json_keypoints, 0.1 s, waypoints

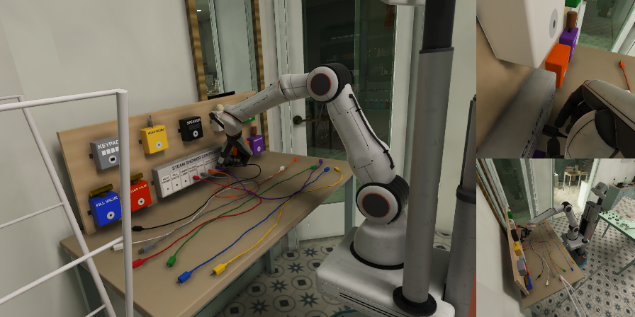R 749 -87 51, 45 23 -86, 1 -97 -26, 10, tips 24 44 154, 25 90 157, 9 61 105, -14 57 93, -30 55 85. Base. Camera -161 821 485, 65 -70 -30, -75 -65 -10
{"arm": {"points": [695.5, -115.1, 154.6, 749.1, -72.8, 54.9, 749.4, -101.7, 47.2], "thumb": [24.3, 44.3, 154.2], "index": [24.6, 89.6, 156.5], "middle": [9.2, 61.2, 105.2], "ring": [-13.8, 57.3, 93.4], "little": [-29.9, 55.4, 84.8]}, "base": [0.0, 0.0, 0.000]}

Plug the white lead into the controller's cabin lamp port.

{"arm": {"points": [688.8, -115.3, 159.6, 742.0, -70.2, 60.5, 742.5, -103.2, 51.6], "thumb": [24.3, 40.2, 154.2], "index": [24.6, 93.6, 156.5], "middle": [9.2, 61.4, 105.5], "ring": [-13.9, 58.1, 93.0], "little": [-29.5, 55.5, 84.8]}, "base": [0.8, 0.0, 0.000]}
